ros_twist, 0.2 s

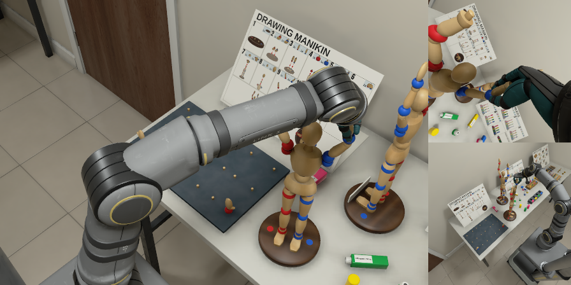R 527 -121 1231, 14 -20 -97, 94 34 6, 7, tips 13 26 104, 20 47 106, 5 44 105. Base. Camera -60 -376 1885, 45 47 -76, 71 -70 -1

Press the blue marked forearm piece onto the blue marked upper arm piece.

twist: {linear: {x: -0.002, y: 0.005, z: -0.017}, angular: {x: 0.00, y: 0.00, z: 0.00}}
gripper: {position: 0.000}
thumb: {thumb_x: 0.000, thumb_y: 0.000, thumb_z: 0.000}
index: {index_x: 0.000, index_y: 0.000, index_z: 0.000}
middle: {middle_x: 0.000, middle_y: 0.000, middle_z: 0.000}
cmd_vel: {linear: {x: 0.000, y: 0.000}, angular: {z: 0.00}}
